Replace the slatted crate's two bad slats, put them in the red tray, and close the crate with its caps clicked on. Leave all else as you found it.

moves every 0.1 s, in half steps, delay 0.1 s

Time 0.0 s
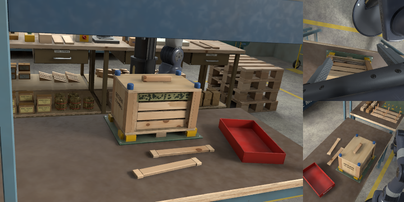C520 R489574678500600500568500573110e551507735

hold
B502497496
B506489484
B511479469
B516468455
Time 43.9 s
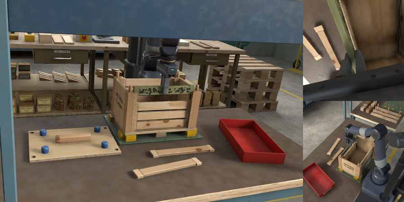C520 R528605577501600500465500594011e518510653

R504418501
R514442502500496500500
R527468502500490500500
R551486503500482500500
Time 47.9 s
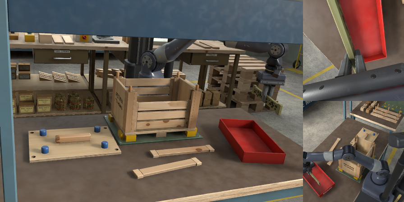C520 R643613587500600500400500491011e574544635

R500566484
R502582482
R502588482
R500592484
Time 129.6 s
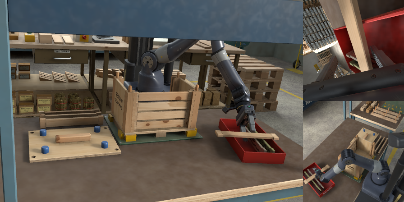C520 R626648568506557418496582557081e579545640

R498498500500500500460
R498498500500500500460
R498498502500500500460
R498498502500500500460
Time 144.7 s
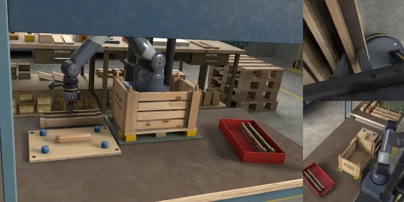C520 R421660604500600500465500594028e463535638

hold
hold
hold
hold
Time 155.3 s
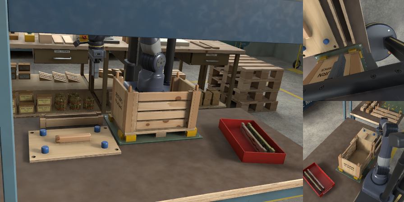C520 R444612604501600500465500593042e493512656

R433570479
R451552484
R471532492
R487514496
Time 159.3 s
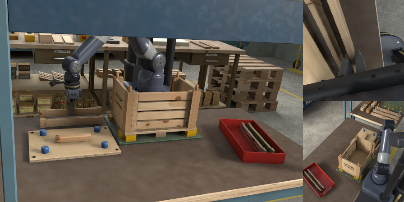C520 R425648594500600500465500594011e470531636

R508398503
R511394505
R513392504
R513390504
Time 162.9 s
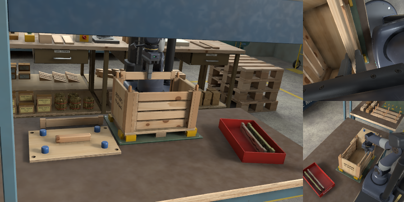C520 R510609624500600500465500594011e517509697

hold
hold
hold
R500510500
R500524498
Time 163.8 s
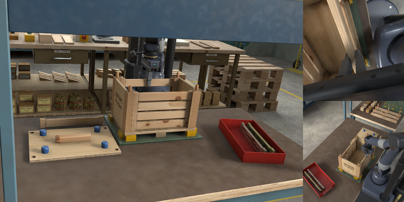C520 R511620624500600500465500594011e516507687

R500536500
R498524500
hold
R500502500
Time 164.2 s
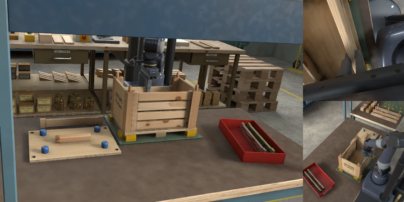C520 R510628624500600500465500594011e515507682

hold
hold
R500500500500500502511
hold
R500500498500500500500
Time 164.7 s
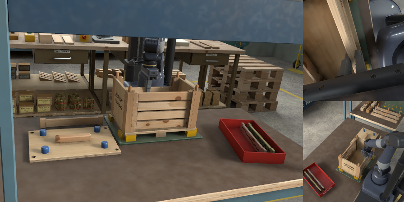C520 R510628624500600500464500593019e515507682

hold
R500492500500500500506
R500478500
R498452500
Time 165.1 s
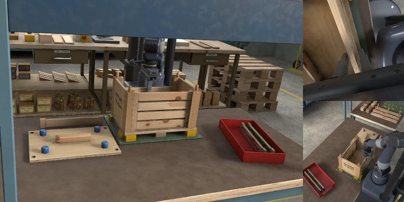C520 R511626624500600500464500593028e515507684

R498422500
R500402500
R500394500
R487404494500500500514
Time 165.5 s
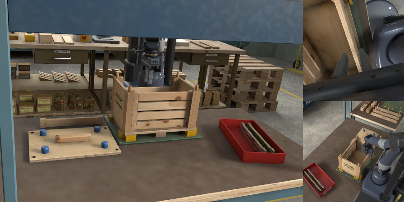C520 R510609624500600500464500593028e517509699

R464424485
R438454472
R414480461
R401496457
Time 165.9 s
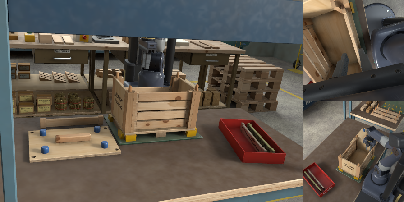C520 R501595620500600499464501593028e520509696

R399502455
R397504455
R397506455
R399514455
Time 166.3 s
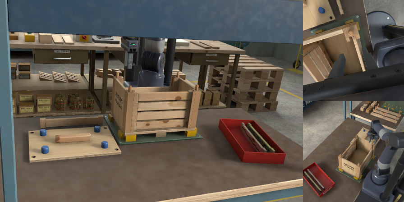C520 R479595610500600500465500593042e515507678

R401528455
R406544458
R412558463
R421568464
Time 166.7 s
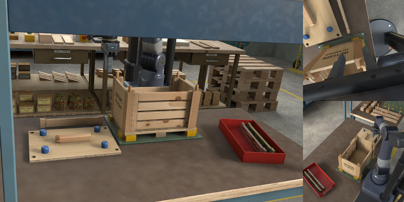C520 R459602601500600500465500594042e502509662

R423576466
R427576467
R431574469
R442564475
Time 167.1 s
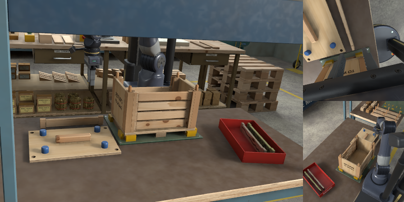C520 R442618594500600500464500593042e488517647

R461544483
R479524491
hold
R500500500500500500500
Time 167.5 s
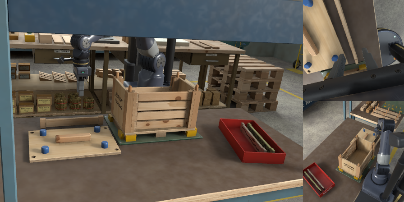C520 R435626590500600500464500593042e482521643

hold
R502500500
R500506498500500500486
R495516495
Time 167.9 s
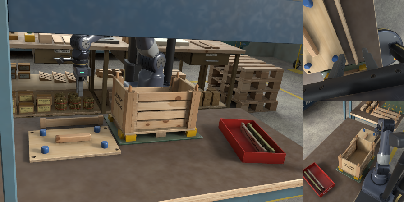C520 R435626590500600500464500593040e482521642

R488536485
R479560477
R476580475
R481592480
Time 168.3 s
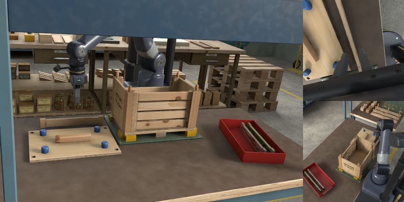C520 R431639586501600500464500593028e475528635

R488590487
R495584495
R500566498
R502544500
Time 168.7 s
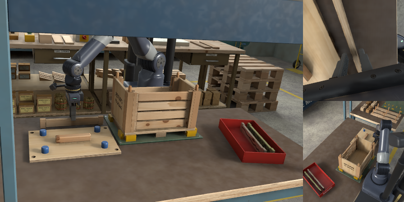C520 R429657584501600500464500593028e468538628

R500524502
R500508502
hold
hold
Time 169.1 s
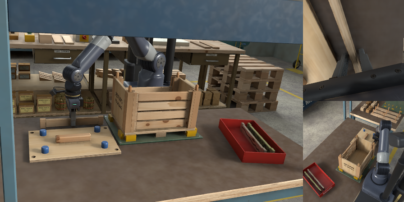C520 R429660584500600500464500593028e467539627

R502498500500500500472
hold
hold
R500500502
hold
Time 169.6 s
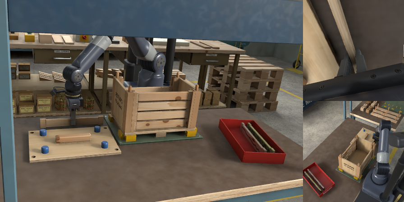C520 R429660584500600500464500593012e467539627

hold
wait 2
R500484502
R500466502
R502440502
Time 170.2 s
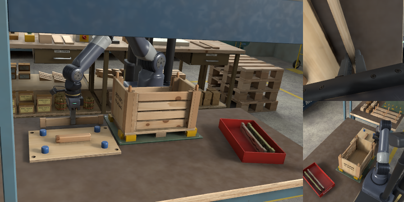C520 R429657584500600500464500593011e468537628

R504420501
R506402503
R509396505
R511390505
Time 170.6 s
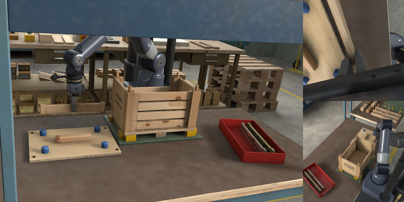C520 R430637585500600500464500593011e475528635

R513390504
R513390506
R513392508
R515394508
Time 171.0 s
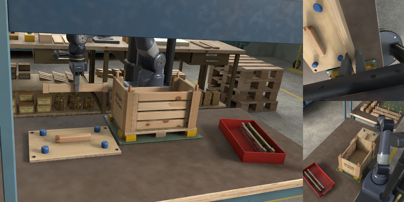C520 R433614586500600500464500593011e484520643

R524396511
R543410520
R565424532502500498500
R582454541501500496500
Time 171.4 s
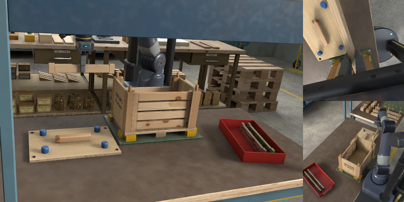C520 R442594590500600500465500593011e493513653

R593478546501500496500
R597490547
R599494547501500496500
R599496547
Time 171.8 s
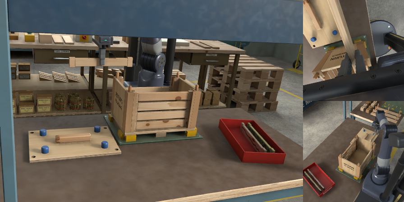C520 R462591600503600501465500594011e507508666

R599496547501500496500
R599496547
R599496547501500496500
R599496547
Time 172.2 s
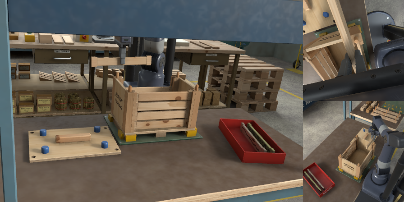C520 R483590611504600501465500594011e517507682

R599496547501500496500
R597496545501500496500
R593502544
R573522535502500498500
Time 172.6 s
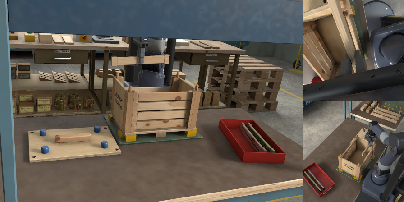C520 R504589621506600502465500594011e520510699

R547542522
R523554509
R508554501
R502544498500500498500
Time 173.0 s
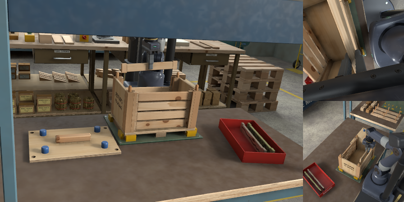C520 R511600624507600503465500594011e518510700

R498530498
R494516499
R492508497
R491506495499500504500
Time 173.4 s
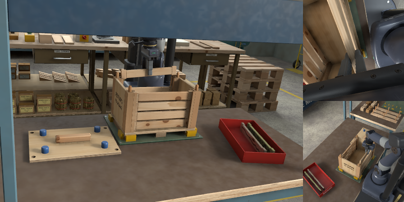C520 R510604624508600502465500594011e518509698

R494510497499500506500
R498514498497500508500
R500518500495500511500
R502520500
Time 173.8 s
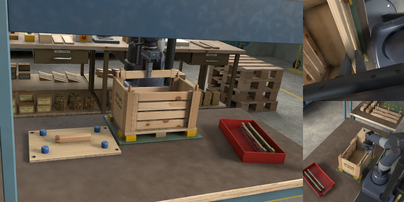C520 R510607624501600500465500594011e517509698

R502518502
hold
R500502500
hold
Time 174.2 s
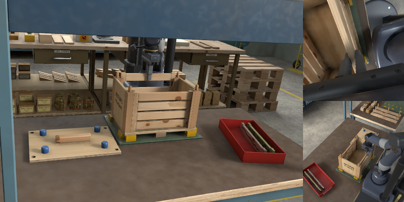C520 R510610624500600500465500594011e517509697

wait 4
R500500498
hold
hold
hold
R498506500
R498516500
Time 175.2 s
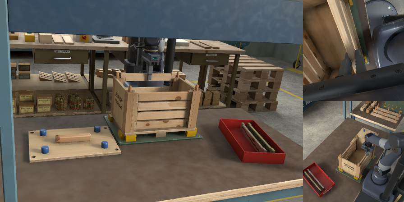C520 R510610624500600500465500594011e517509697

R500524500
R500526500
R500522498
R500516498
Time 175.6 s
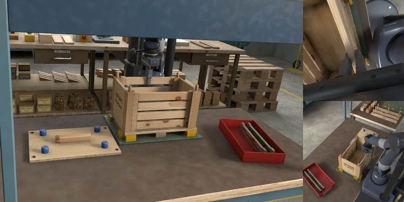C520 R510616624500600500465500594011e516508693

R500508500
hold
hold
R500500500
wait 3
R500500500500500500511
hold
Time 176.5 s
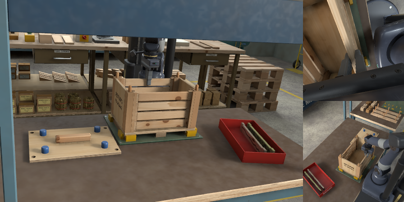C520 R510616624500600500465500594011e516508692

hold
hold
R498494498500500500506
R498482500
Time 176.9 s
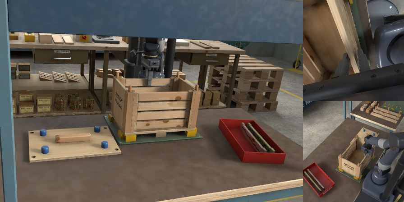C520 R510616624500600500465500594026e516508692

R498462500
R500434500
R495418495500500500518
R483420482
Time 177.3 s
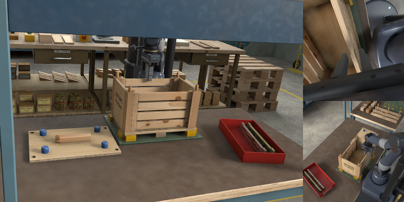C520 R510606624500600499465501594032e517510700

R467440464
R448468442
R434490426
R426498417
